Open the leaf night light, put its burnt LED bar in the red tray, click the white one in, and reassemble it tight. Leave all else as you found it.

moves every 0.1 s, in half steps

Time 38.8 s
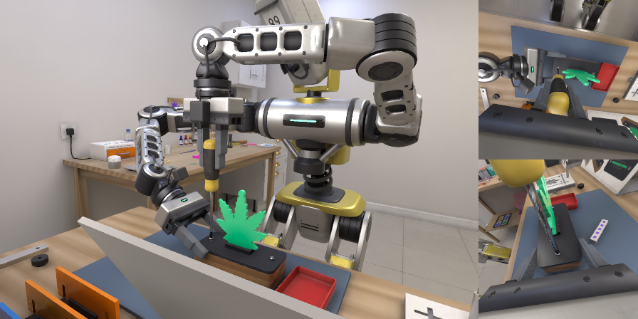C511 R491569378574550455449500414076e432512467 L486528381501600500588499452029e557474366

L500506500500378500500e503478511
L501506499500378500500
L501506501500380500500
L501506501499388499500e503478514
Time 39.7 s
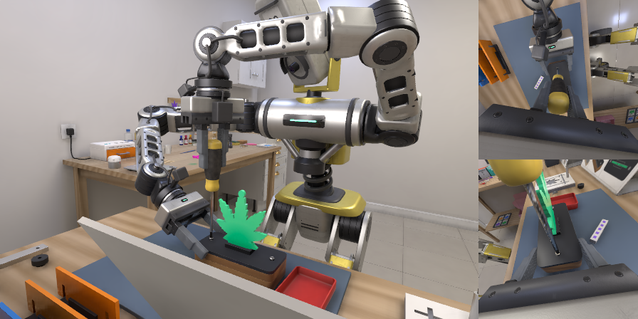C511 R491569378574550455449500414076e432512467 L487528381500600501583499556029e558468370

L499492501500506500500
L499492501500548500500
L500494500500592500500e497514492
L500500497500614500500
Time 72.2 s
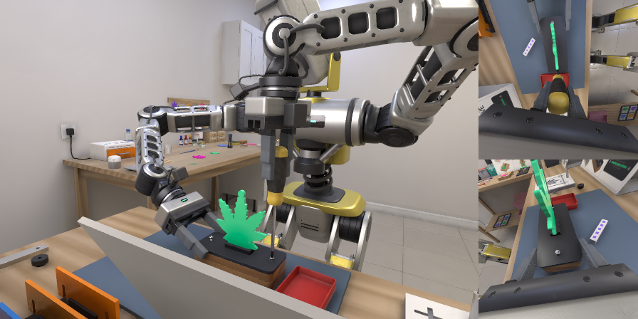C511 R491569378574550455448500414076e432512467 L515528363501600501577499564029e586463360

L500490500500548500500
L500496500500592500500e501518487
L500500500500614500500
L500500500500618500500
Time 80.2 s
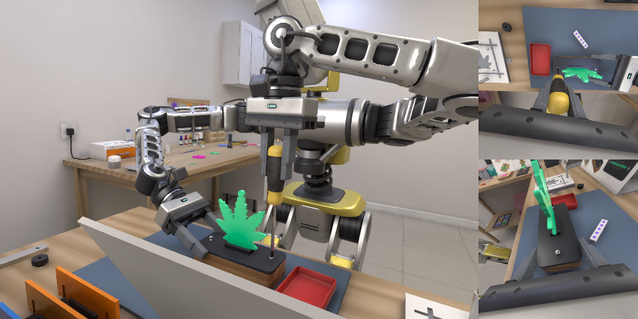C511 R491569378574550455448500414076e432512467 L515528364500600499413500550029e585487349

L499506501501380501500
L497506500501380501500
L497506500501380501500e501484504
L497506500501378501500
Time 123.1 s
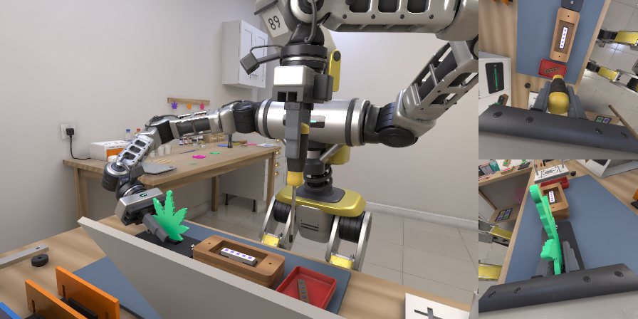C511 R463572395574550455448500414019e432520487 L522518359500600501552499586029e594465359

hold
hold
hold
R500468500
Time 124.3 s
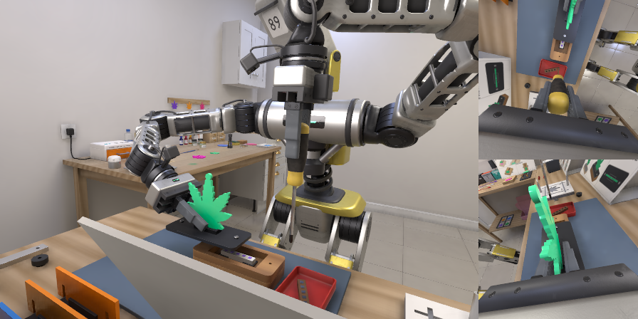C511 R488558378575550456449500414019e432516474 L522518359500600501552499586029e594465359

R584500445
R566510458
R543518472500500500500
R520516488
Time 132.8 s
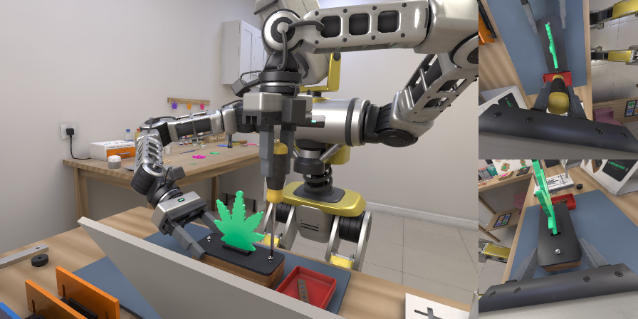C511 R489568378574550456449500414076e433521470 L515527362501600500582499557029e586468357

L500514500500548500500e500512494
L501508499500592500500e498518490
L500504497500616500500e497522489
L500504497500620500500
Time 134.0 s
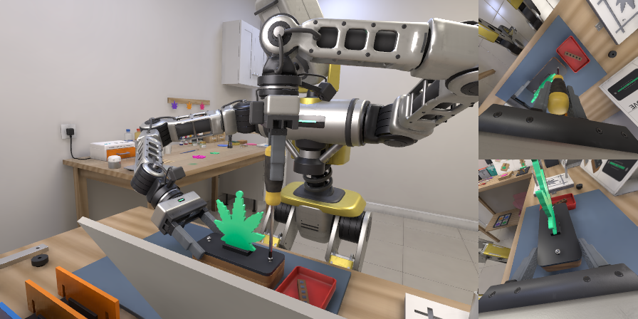C511 R489568378574550456449500414076e433521470 L515528362501600499499499400029e585480351

hold
L499504499
L499504499500508500500
L499504499500548500500
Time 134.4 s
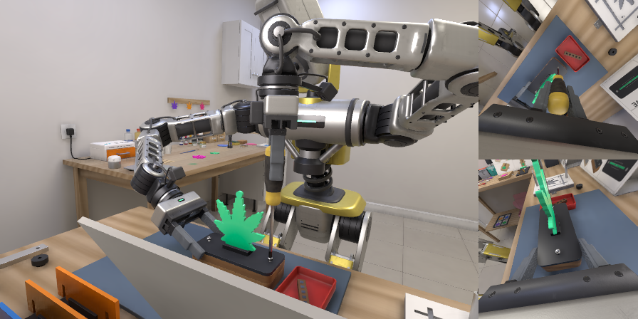C511 R489568378574550456449500414076e433521470 L515528362501600499492499400029e585480351

L499506501500592500500e500514494
L499506501499614501500
L500506503500620500500e503516494
L500506500501620501500
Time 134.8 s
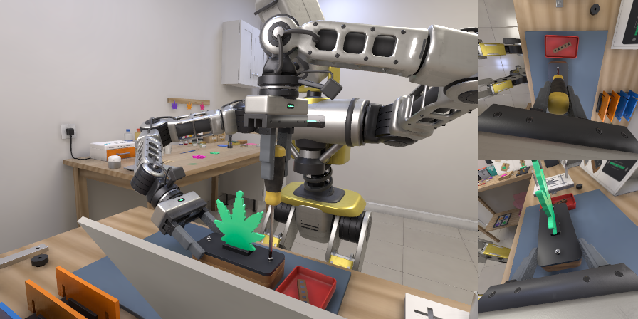C511 R489568378574550456449500414076e433521470 L515528363500600498422499437029e585483350

L500506500501620501500
R500500500500500500500 L500506500500618500500e500518494
L499506501500618500500
L500506500501620499500
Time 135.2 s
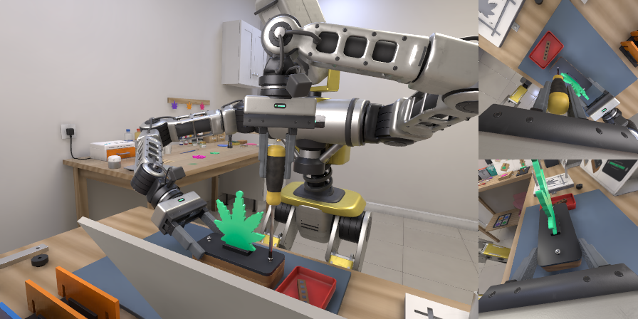C511 R489568378574550456449500414076e433521470 L515528363499600499402500518029e584487349

L500506500501620499500e499516496
L501506501503620500500
L501506501503612500500
L501506501501572499500
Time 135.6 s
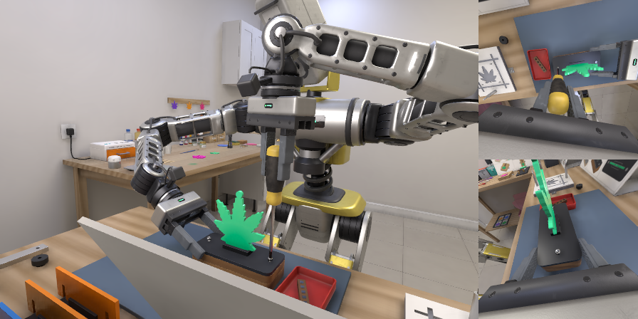C511 R489568378574550455449500414076e433521470 L515528363499600499448500585029e584490349

hold
hold
hold
L500498500
L500492497503494500500
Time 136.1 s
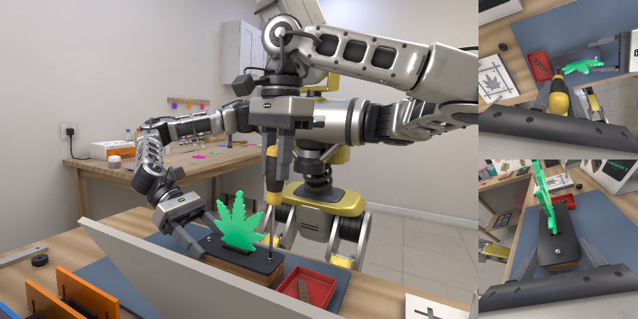C511 R489568378574550456449500414076e433521470 L515528362499600500449500586029e584490349

L499490499501452501500e503486503
L500494500500408500500e504478504
L500498500500386500500
L500498500500382500500
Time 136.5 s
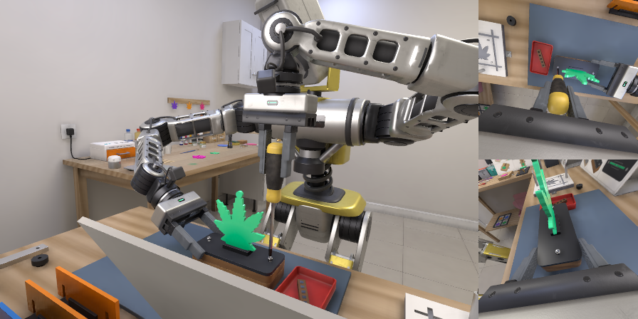C511 R489568378574550456449500414076e433521470 L515527362499600500412499547029e584487349

L500500500500382500500e503480506
L500498500500382500500
L500498500500380500500
L500500500500380500500
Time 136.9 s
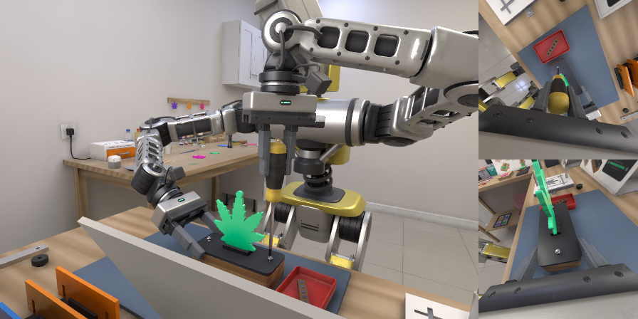C511 R489568378574550456449500414076e433521470 L515526362500600499407499463029e585484350

L500500500500382500500e502478507
L500500500500382500500
L500498500500382500500
L500500500500382500500
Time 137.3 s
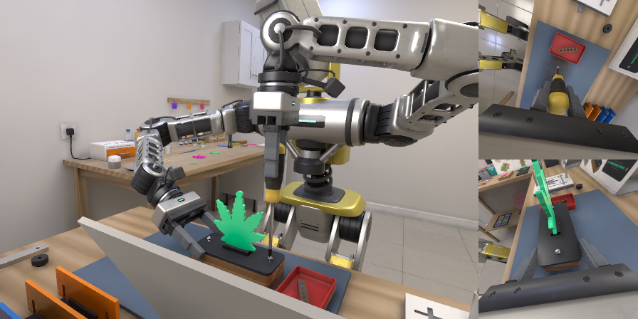C511 R489568378574550456449500414076e433521470 L515526362501600499479499402029e585480352

L500500500500380500500e503478508
L499500501500380500500
L500498500500382500500
L500500500500382500500e502478510
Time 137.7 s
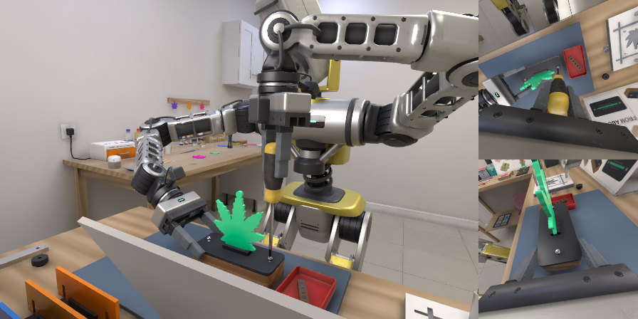C511 R489568378574550456449500414076e433521470 L514527362501600500553499415029e585477353

L500500500500380500500
L500498500499380501500
L500498500499382501500e503476511
L500500500500382500500
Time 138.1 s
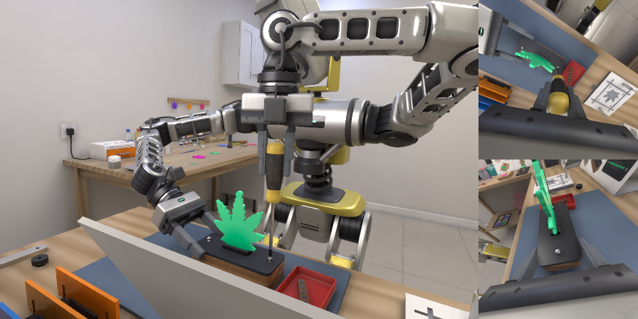C511 R489568378574550455449500414076e433521470 L515527362501600500599499486029e586472355

L500500500500382500500
L500500500500388500500e503476514
L500506500500430500500
L500512500500482500500
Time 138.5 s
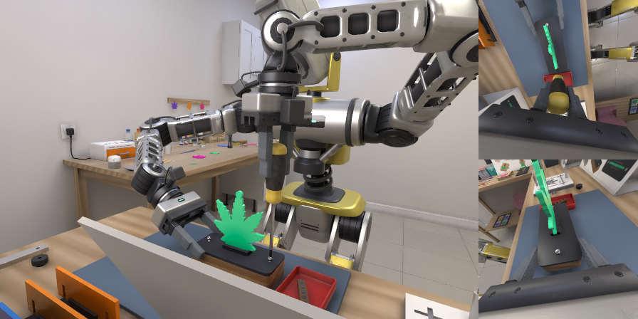C511 R489568378574550455449500414076e433521470 L514527362501600501583499556029e586467358

L500512500500544500500
L501506501500592500500
L500506500500616500500e498524487
L500506500500620500500
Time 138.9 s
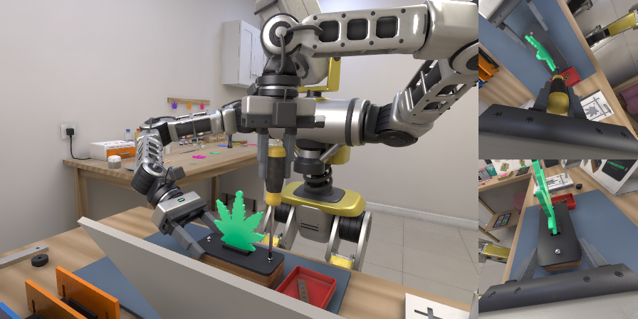C511 R489568378574550455449500414076e433521470 L515528362501600500600499506029e586471355

L500506500501620499500
L501506499501622499500e498524487
L501506499500622500500
L501506499500620500500
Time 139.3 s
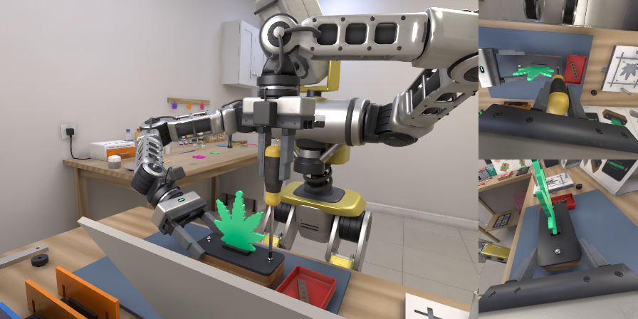C511 R489568378574550455449500414076e433521470 L515528362501600499569499427029e586476353

L500506500500620500500e500522492
L500506500500622500500
L500506500500622500500
L499506499501620499500e500520492
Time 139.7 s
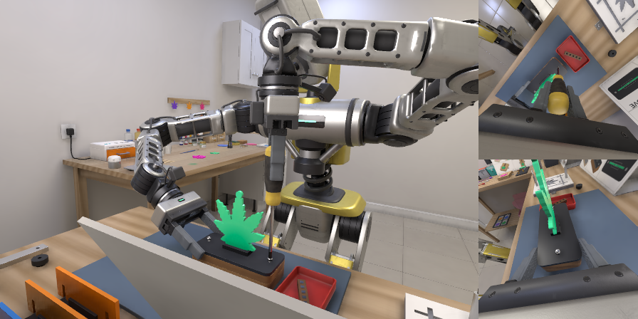C511 R489568378574550455449500414076e433521470 L515528363501600498489498401029e585480351

L500506497501620499500
L500506500500622500500
L500506500500622500500e503518494
L500506500500622500500
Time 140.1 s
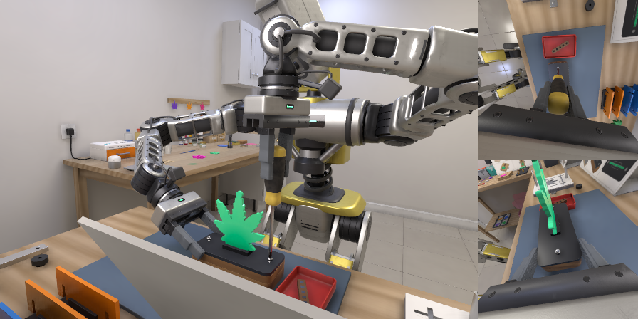C511 R489568378574550455449500414076e433521470 L515528362500600498417499445029e585483350

L500506497503620500500
L500506497503620500500e500520494
L500506500500622500500
L500506500500622500500
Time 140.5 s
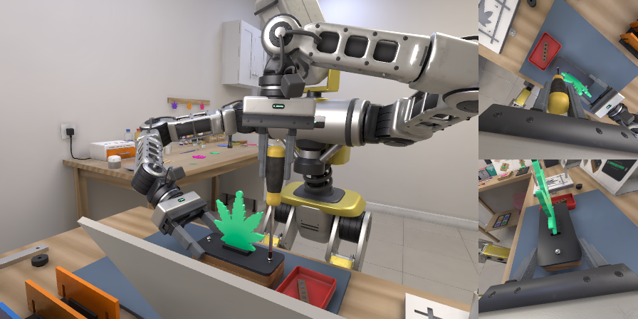C511 R489568378574550455449500414076e433521470 L515528362499600499404500528029e585487349

L500506500501622499500e499516496
L500506500501612499500
L500506500500572500500
hold
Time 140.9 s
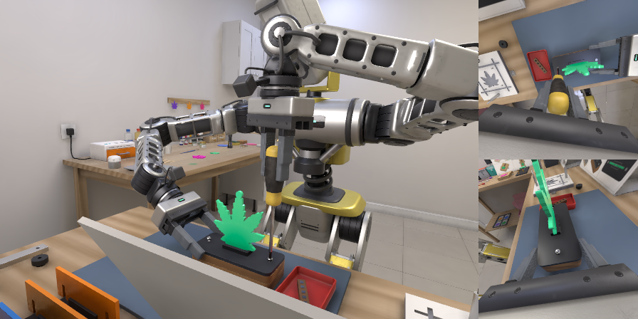C511 R489568378574550455449500414076e433521470 L515528362499600499448500585029e584489349

L501506499503506500500
hold
hold
L500498500500502500500
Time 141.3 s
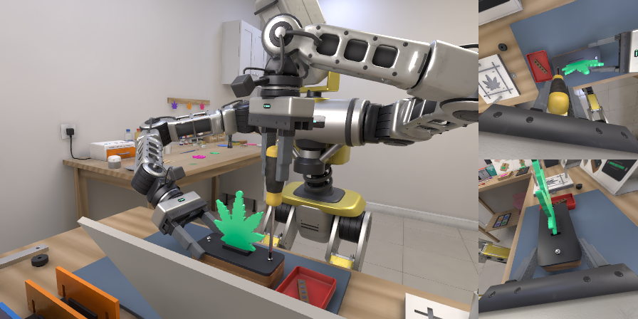C511 R489568378574550455449500414076e433521470 L515528362499600500450500586029e584490349

L500492500500494500500
L500490500500452500500
L500494500500408500500e503486503
L499498499500386500500
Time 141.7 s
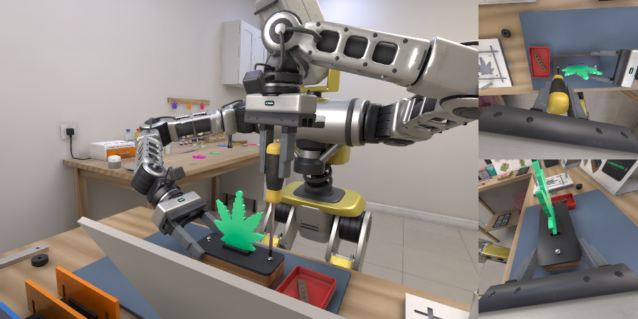C511 R489568378574550455449500414076e433521470 L515527362499600500424500565029e584488349

L500500500500382500500e504482504
L500500500500382500500
L500498500500382500500
L500498500500380500500e503480506
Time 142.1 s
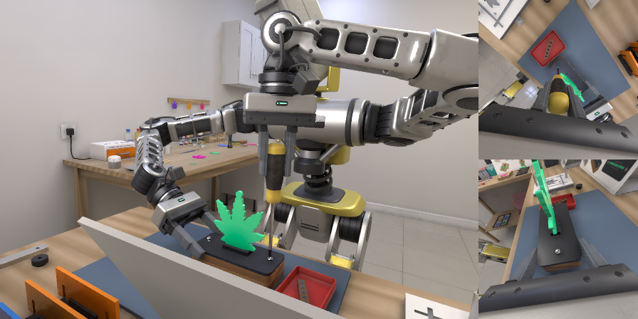C511 R489568378574550455449500414076e433521470 L514527362500600499401499484029e584485350

L500500500500380500500
L500500500499382501500
L500500500500382500500e502480507
L500500500500382500500
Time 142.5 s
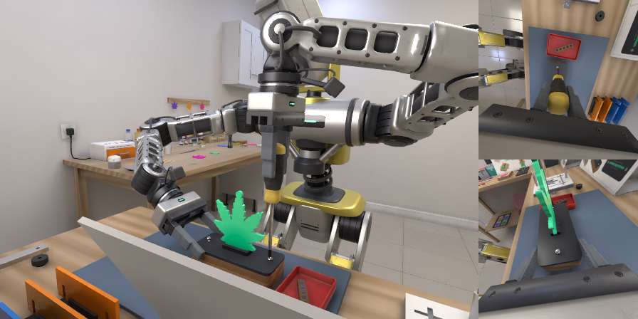C511 R489568378574550455449500414076e433521470 L514527362500600499459499409029e585480352

L500498500500380500500
L499498501500380500500e502480507
L500500500500382500500
L500500500500382500500e502478510
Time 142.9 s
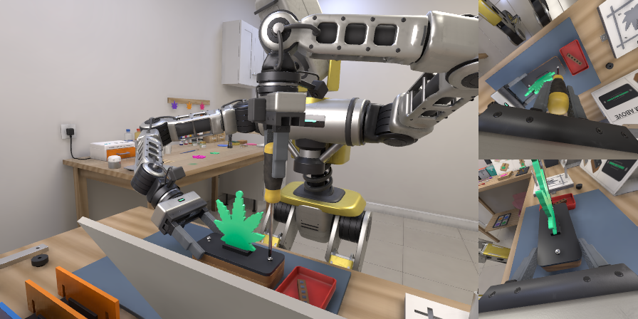C511 R489568378574550455449500414076e433521470 L514527362501600499533499406029e585477353

L500500500499382501500
L500498500499380501500
L500500500500380500500e503476511
L500500500500382500500
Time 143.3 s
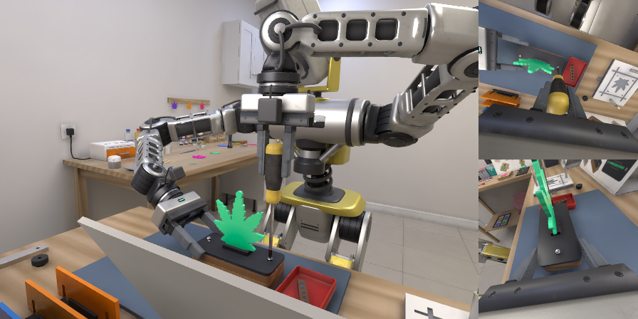C511 R489568378574550455449500414076e433521470 L514527362501600500594499465029e586472355

L500498500500382500500
L500500500500382500500e503476514
L500500500499388501500
L500506500499428501500
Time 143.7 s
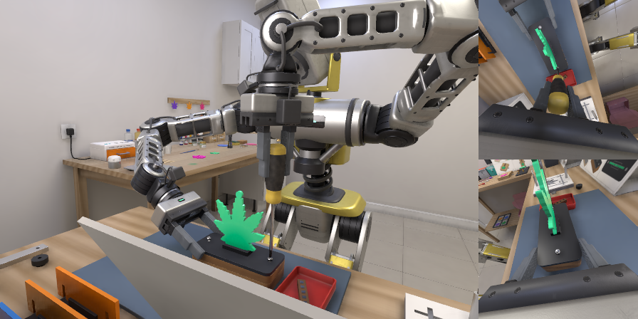C511 R489568378574550455449500414076e433521470 L514527362501600500585499553029e586467358

L500512500500482500500
L500510500500546500500
L500506500500592500500e500518489
L500506500500614500500
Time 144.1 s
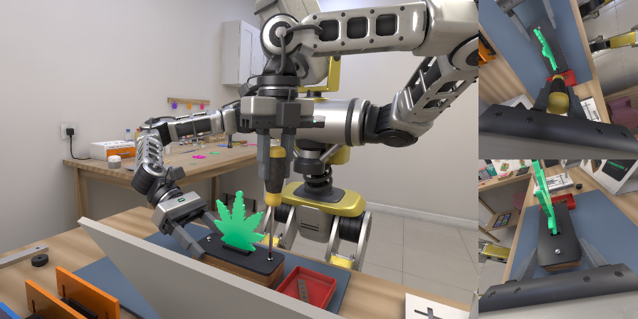C511 R489568378574550455449500414076e433521470 L514528362501600500596499527029e586469356

L500506500500620500500
L501506499500622500500e500522489
L501506499500620500500
L501506499500620500500
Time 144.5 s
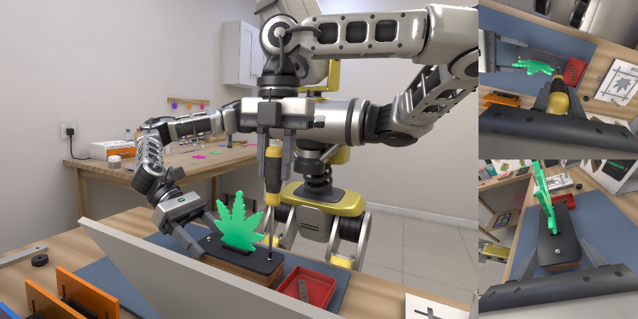C511 R489568378574550455449500414076e433521470 L515528362501600500583499444029e586474354

L500506497500622500500
L499506499500622500500e497520492
L499506499500620500500
L499506499500620500500
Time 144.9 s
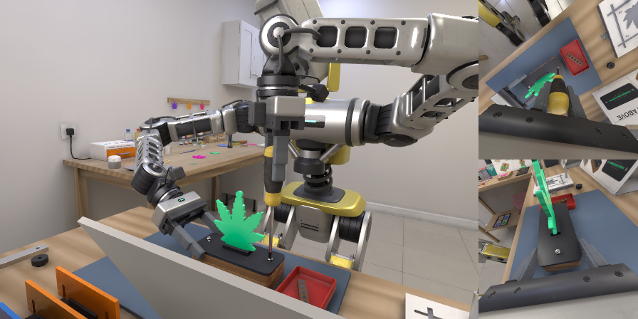C511 R489568378574550455449500414076e433521470 L514528362501600499499499400029e585480352

L501506499500620500500e500520492
L500506500500620500500
L500506500500622500500
L499506499500622500500e501522493
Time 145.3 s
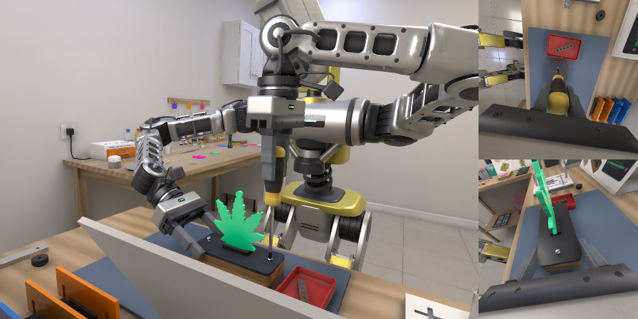C511 R489568378574550455449500414076e433521470 L515528362500600498430499428029e585483351

L500506497501620501500
L500506497501620501500e503518494
L499506499500620500500
L500506500500620500500
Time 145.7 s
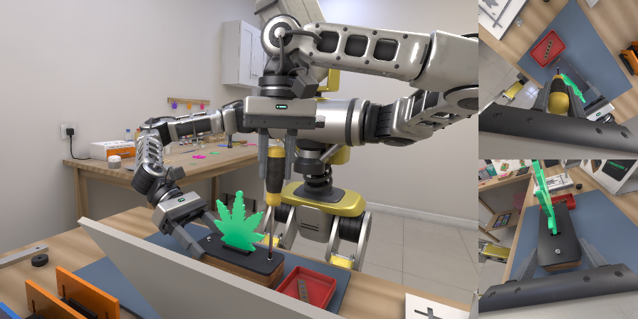C511 R489568378574550455449500414076e433521470 L515528362500600499402500518029e584487349

L500506500500622500500e499516496
L500506500501622501500
L499506499501612501500
L499506499500572500500
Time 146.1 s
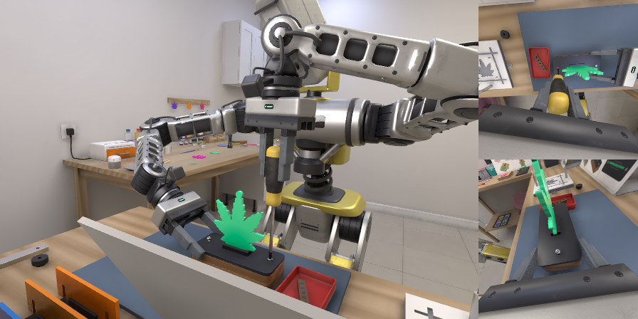C511 R489568378574550455449500414076e433521470 L515528362499600500440500580029e584489349

L500506500500528500500
hold
L500506500501502501500
hold
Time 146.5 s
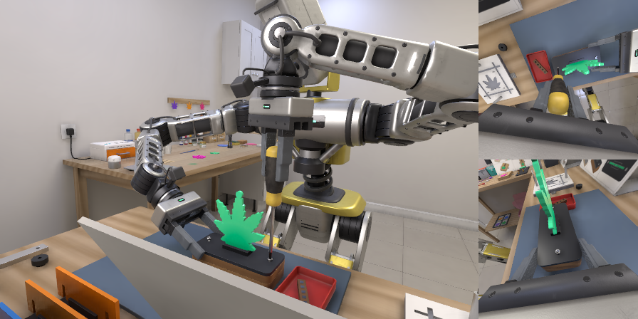C511 R489568378574550455449500414076e433521470 L515528362499600500450500587029e584490349

hold
L499498499
L499492499500492500500
L500490500500452500500e503486503
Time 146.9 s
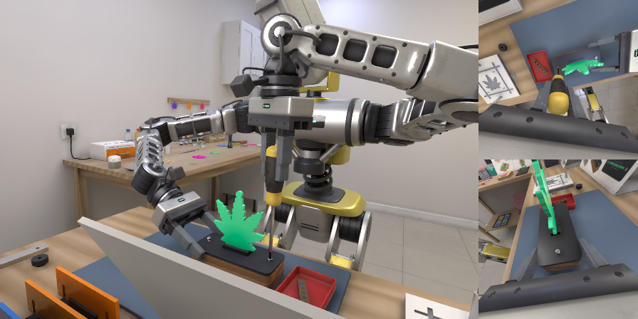C511 R489568378574550455449500414076e433521470 L514527362499600500445500583029e584489349

L500494500500408500500e504480504
L500498500499386501500
L500500500500382500500
L500498500500382500500e504482504
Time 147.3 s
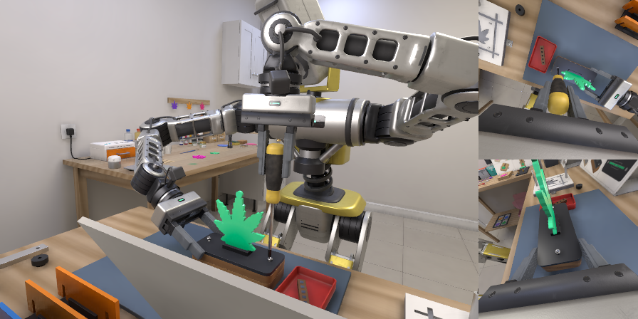C511 R489568378574550455449500414076e433521470 L514527362499600499404499527029e584487349

L500500500500380500500
L501500501500380500500e506480506
L500500500500382500500
L500498500500382500500
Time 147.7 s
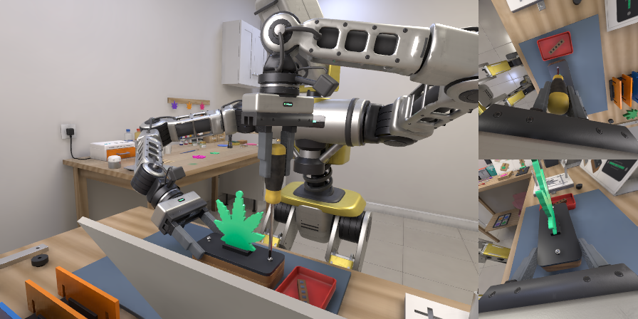C511 R489568378574550455449500414076e433521470 L515527362500600499417499444029e585482351

L500500500500382500500e502480507
L500500500500380500500
L500498500500380500500
L500500500499382501500e503478508
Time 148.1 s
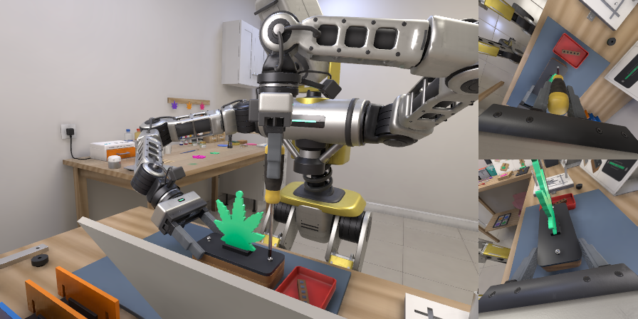C511 R489568378574550455449500414076e433521470 L514527362501600499490499400029e585479352

L500500500499382501500
L500498500500382500500
L500500500500380500500e500478511
L500500500500380500500
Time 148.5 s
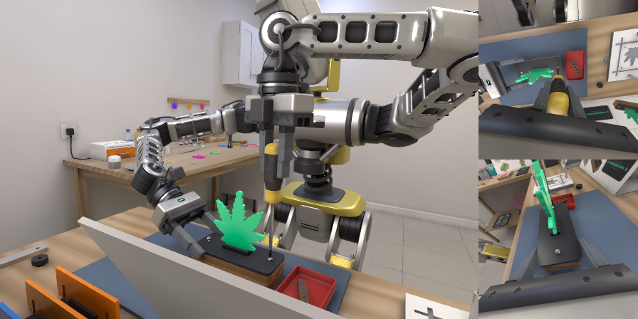C511 R489568378574550455449500414076e433521470 L514527362501600499570499429029e585474354

L500498500500382500500
L500498500500382500500e503476511
L500500500499382501500
L500500500499380501500e504472515
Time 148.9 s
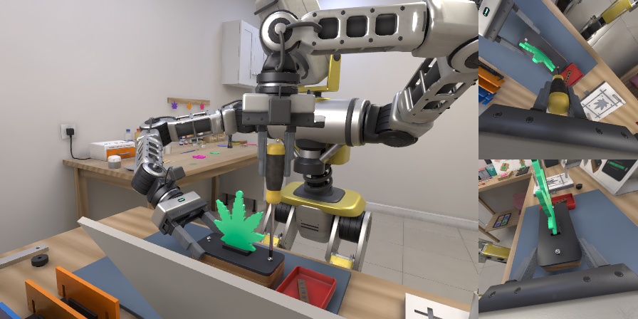C511 R489568378574550455449500414076e433521470 L514527362501600500600499507029e586469356

L500502500500388500500
L500506500500430500500
L500512500500482500500
L500510500500544500500
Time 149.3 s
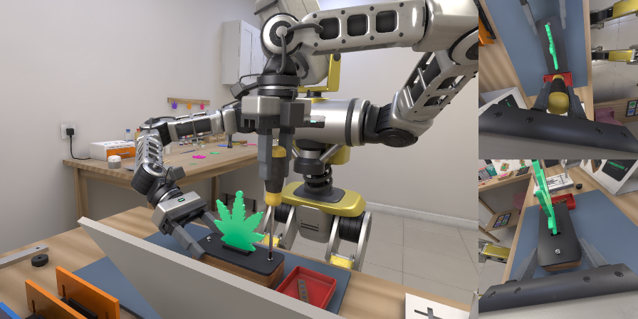C511 R489568378574550455449500414076e433521470 L514528362501600501585499552029e586468357

L500506500500592500500e500518489
L501506499500616500500
L501506499500620500500
L501506499500622500500e498524487
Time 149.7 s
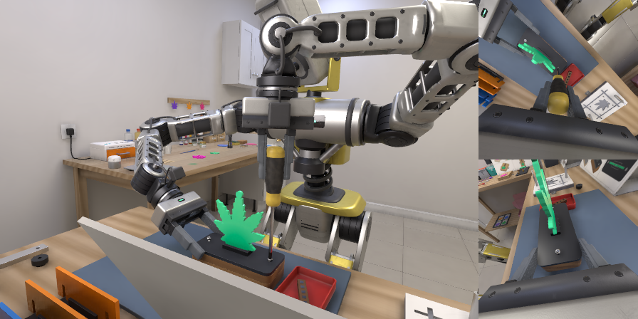C511 R489568378574550455449500414076e433521470 L514528362501600500599499484029e586472355

L500506500500622500500
L500506500500620500500
L499506499500620500500e498522490
L500506497500622500500
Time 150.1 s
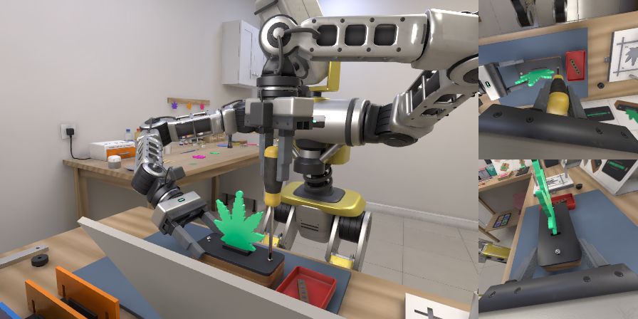C511 R489568378574550455449500414076e433521470 L514528362501600499552499414029e585476353

L500506497500622500500
L500506500500622500500e501522490
L500506500500620500500
L499506499500620500500e501518493
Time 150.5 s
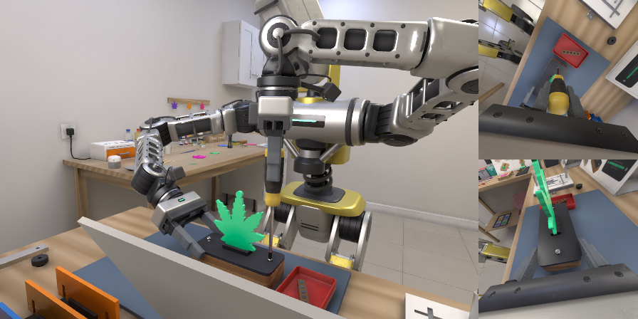C511 R489568378574550455449500414076e433521470 L515528362501600499467499405029e585480351

L500506497501622501500
L500506497501622501500
L500506500500622500500e501522493
L500506500500620500500
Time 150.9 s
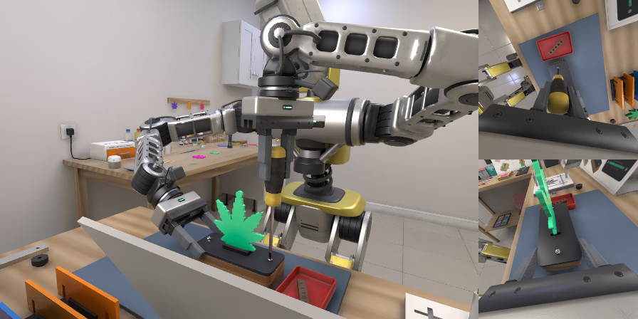C511 R489568378574550455449500414076e433521470 L515528362500600499407500464029e585484350

L499506499500620500500e501516496
L499506499501622501500
L499506499501622501500
L500506500500620500500e499516496
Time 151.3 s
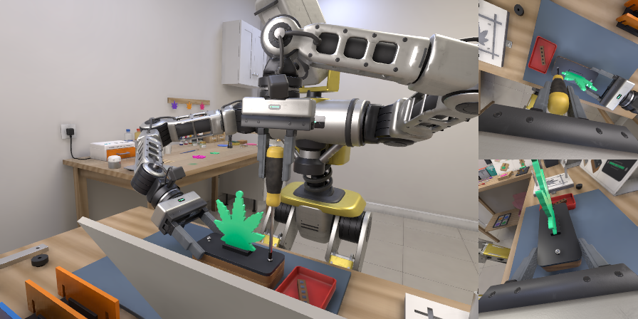C511 R489568378574550455449500414076e433521470 L515528362500600500413500549029e584488349

L500506500500612500500
L500506500500574500500
hold
hold
